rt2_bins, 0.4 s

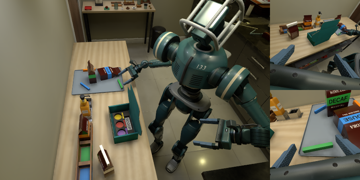R 190 -465 66, 82 -33 -47, -38 -93 0, 110. L 356 243 351, 29 -81 -51, -94 -34 0, 110. Base. Camera 850 321 997, -50 -49 -72, -73 68 5

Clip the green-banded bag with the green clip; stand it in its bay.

0 132 127 120 127 127 128 0 128 128 128 128 128 128 0 128 128 128
